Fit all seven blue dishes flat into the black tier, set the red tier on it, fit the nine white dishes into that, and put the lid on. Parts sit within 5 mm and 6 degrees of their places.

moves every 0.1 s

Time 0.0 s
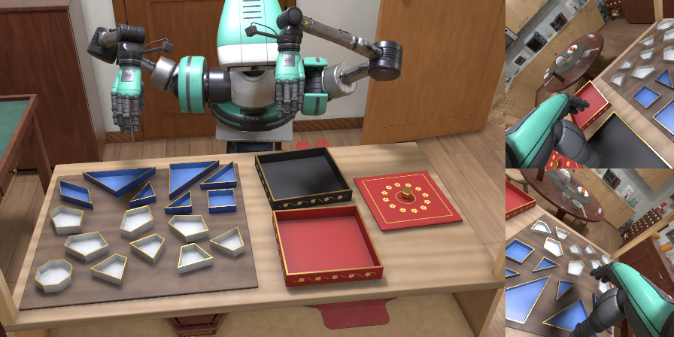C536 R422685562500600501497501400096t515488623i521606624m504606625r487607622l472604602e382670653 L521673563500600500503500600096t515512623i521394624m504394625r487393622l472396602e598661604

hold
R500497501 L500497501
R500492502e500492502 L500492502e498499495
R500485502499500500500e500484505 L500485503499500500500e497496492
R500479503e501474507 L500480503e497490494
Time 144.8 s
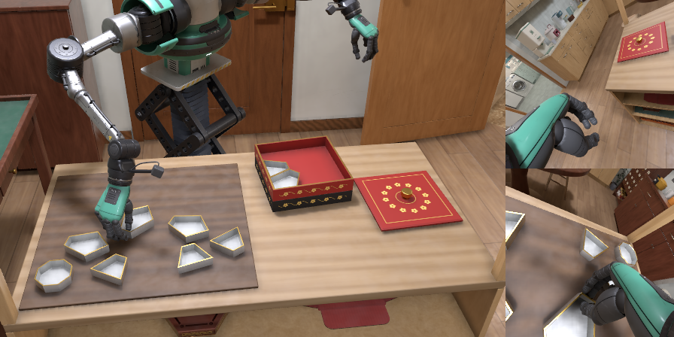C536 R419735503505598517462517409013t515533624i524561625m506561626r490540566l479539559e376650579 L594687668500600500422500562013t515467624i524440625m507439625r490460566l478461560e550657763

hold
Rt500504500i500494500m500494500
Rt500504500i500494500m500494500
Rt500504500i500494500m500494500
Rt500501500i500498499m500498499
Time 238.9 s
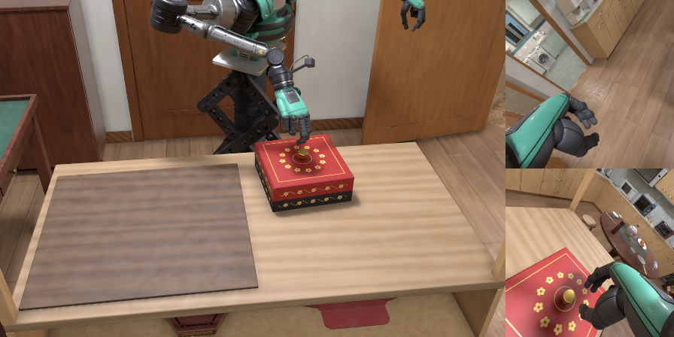C536 R531699564499600500545500411034t515524624i524573626m506573625r490540565l478539559e443628612 L652687738500600500408500540013t515467624i524440625m507439625r490460566l478461560e585658818

R462474493i500502500r500500501e476487532
R468482493500500500500t500497500
R477489494
R487494496
R495497499
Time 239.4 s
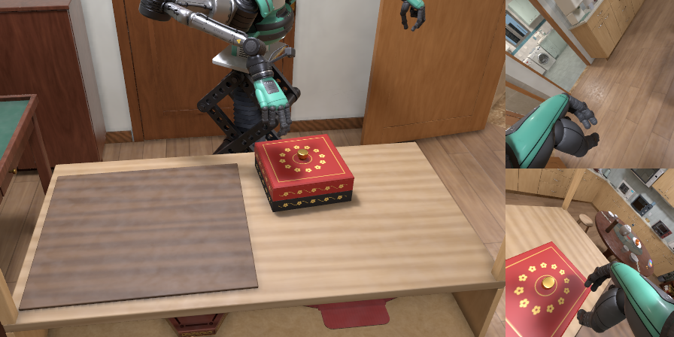C536 R518691561499600500546500411041t515519624i524574625m506575625r490540566l478539560e434624624 L652687738500600500408500540013t515467624i524440625m507439625r490460566l478461560e585657818

hold
hold
hold
hold
hold
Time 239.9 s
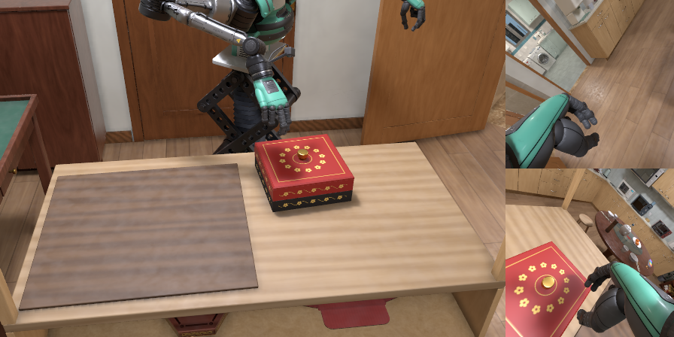C536 R518691561499600500546501411041t515519624i524574625m506575625r490540566l478539560e434624624 L652687738500600500408500540013t515467624i524440625m507439625r490460566l478461560e585657818

hold
hold
hold
hold
hold
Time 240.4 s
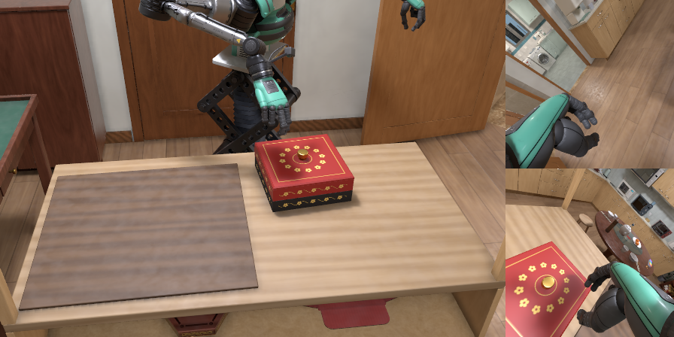C536 R518691561499600500546501411041t515519624i524574625m506575625r490540566l478539560e434624624 L652687738500600500408500540013t515467624i524440625m507439625r490460566l478461560e585657818

done
